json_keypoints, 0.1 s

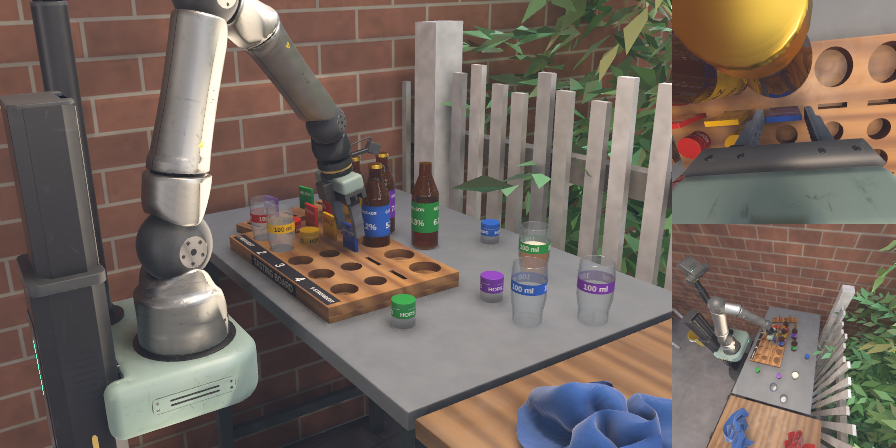R 437 132 77, 21 1 -98, 1 -100 -1, 57. Base. Camera -235 -1000 522, 47 83 -32, 86 -50 -3
{"arm": {"points": [411.2, 131.0, 194.0, 436.4, 170.5, 77.0, 436.9, 93.1, 76.6]}, "base": [0.0, 0.0, 0.000]}

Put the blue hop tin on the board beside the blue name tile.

{"arm": {"points": [411.1, 129.8, 216.1, 436.3, 169.5, 99.0, 436.8, 92.1, 98.5]}}
